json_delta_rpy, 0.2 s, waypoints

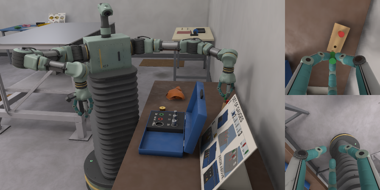R 398 -247 134, 0 -1 -100, -100 0 0, 35, tips 0 -26 146, 23 13 147, -22 13 147. L 532 573 118, 0 1 -100, -3 100 1, 14, tips 0 16 146, 13 -7 145, -12 -7 146. Base. Camera 1591 -391 735, -85 34 -40, 39 92 -4

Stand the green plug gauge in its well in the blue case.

{"right": {"position": {"x": -0.2, "y": 0.1, "z": 0.1}, "rotation": {"roll": 0.0, "pitch": 0.1, "yaw": -0.3}, "grip": 0.24, "thumb": {"thumb_x": 0.0, "thumb_y": -0.1, "thumb_z": 0.0}, "index": {"index_x": -0.6, "index_y": -0.3, "index_z": -0.9}, "middle": {"middle_x": 0.5, "middle_y": -0.3, "middle_z": -0.9}}, "left": {"position": {"x": -35.7, "y": -41.4, "z": 19.4}, "rotation": {"roll": -0.6, "pitch": -0.2, "yaw": 0.0}, "grip": 0.00, "thumb": {"thumb_x": 0.0, "thumb_y": -6.0, "thumb_z": -2.0}, "index": {"index_x": -7.0, "index_y": 4.0, "index_z": -4.0}, "middle": {"middle_x": 8.0, "middle_y": 4.0, "middle_z": -4.0}}, "base": {"forward": 0.0, "left": 0.1, "turn_left": 0.0}}
